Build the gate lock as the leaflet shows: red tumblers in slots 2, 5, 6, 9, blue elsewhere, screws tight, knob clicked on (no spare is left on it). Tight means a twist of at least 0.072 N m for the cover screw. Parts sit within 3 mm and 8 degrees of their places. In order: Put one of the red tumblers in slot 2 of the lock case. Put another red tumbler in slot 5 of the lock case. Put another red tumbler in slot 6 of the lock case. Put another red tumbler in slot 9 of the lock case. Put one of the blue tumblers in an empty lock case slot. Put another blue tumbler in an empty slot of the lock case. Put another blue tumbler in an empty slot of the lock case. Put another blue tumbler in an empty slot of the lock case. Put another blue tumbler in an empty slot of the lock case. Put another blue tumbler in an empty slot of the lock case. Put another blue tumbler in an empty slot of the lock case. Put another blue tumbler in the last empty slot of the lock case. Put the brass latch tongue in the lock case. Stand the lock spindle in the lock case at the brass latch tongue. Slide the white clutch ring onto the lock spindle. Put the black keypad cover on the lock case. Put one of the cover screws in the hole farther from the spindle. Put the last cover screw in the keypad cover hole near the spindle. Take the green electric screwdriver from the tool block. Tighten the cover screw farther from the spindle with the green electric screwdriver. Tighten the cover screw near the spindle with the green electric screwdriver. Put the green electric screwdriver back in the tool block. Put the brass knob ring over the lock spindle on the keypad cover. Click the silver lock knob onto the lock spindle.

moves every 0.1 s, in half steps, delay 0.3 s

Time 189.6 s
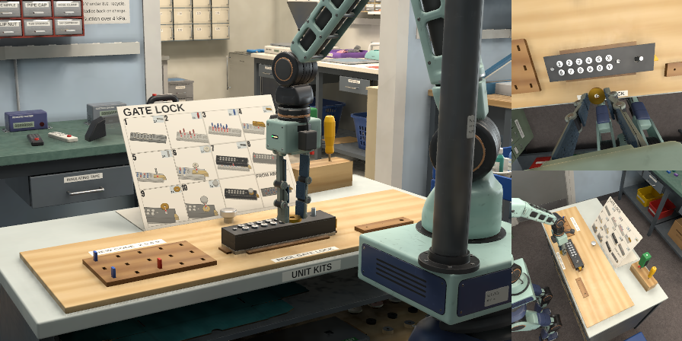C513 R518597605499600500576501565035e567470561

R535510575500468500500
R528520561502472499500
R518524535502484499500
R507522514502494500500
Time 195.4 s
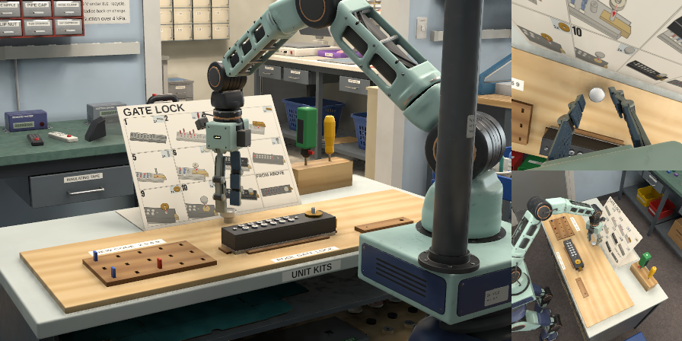C513 R484609653500600500545500589056e532498592

R502506500
hold
R500500500
R500500500500500500460
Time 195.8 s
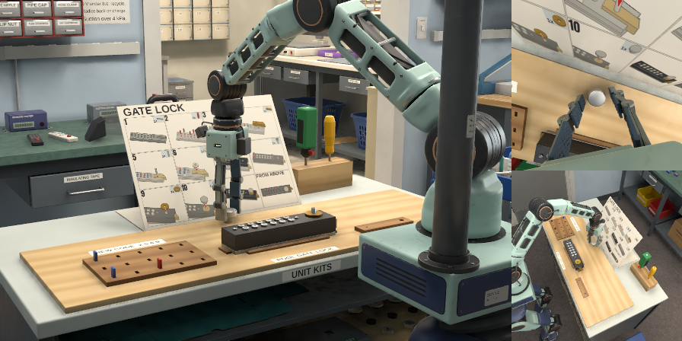C513 R484612653500600500544500590056e531500593

R500500500500500500460
R500500500500500500460
R500500500500500500460
R500500500500500500490
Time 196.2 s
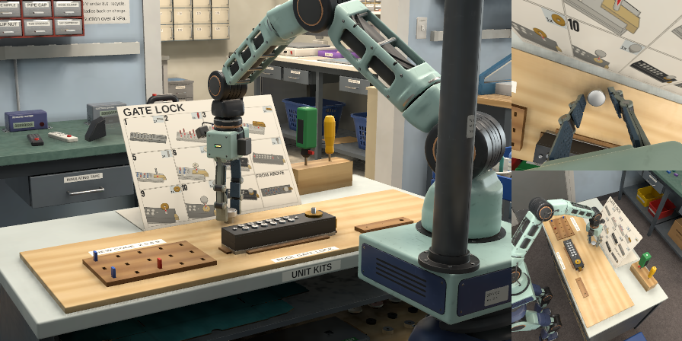C513 R484613653500600500544500590048e531500593

R500500500500500500490
R500500500500500500490
hold
hold
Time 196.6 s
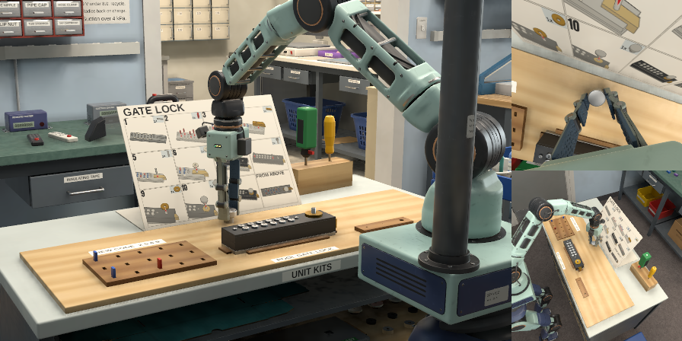C513 R484613653500600500544500590036e531500593

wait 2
R500480500
R500460500
R502440499
R509430496
R531426485
R556432473
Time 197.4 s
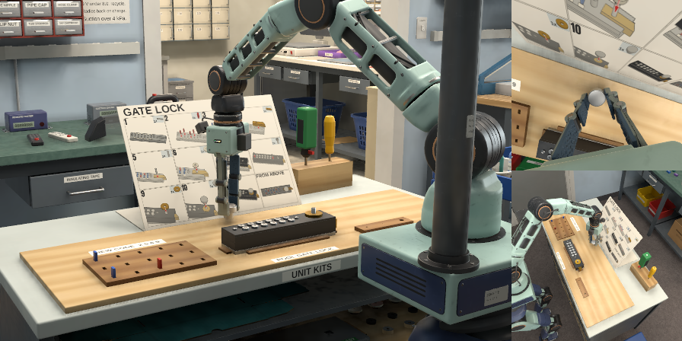C513 R484609653500600500544500590036e532498592

R577452464
R589476456e554448456
R594494453
R592498453
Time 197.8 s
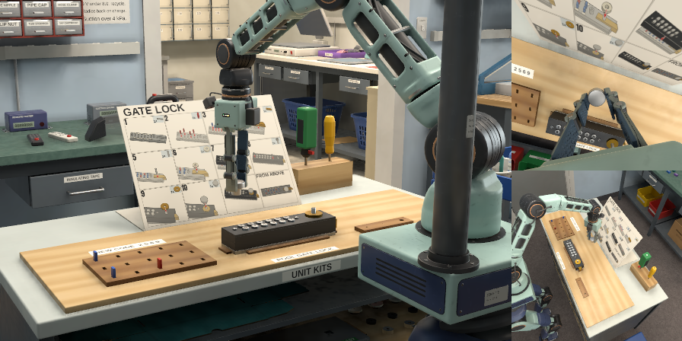C513 R491594650500600500544500590036e540489586

R594498455
R592500455
R582508459
R566516467
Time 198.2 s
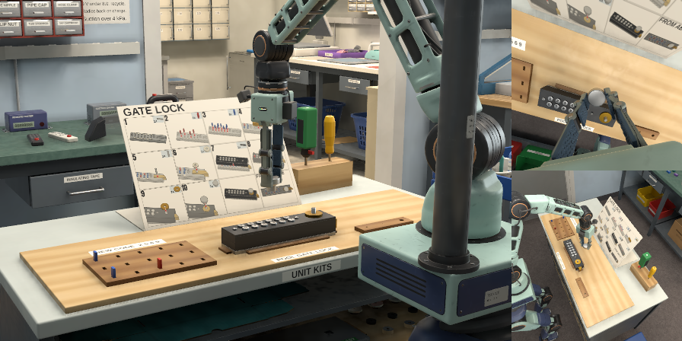C513 R511591640499600500544500590036e553478577

R540522481
R516524494
R502518499
R500510498
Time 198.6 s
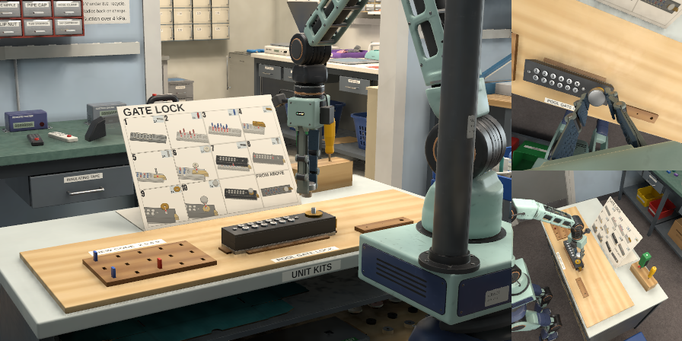C513 R528593632499600500544500590036e564472570

R500504498
hold
hold
hold
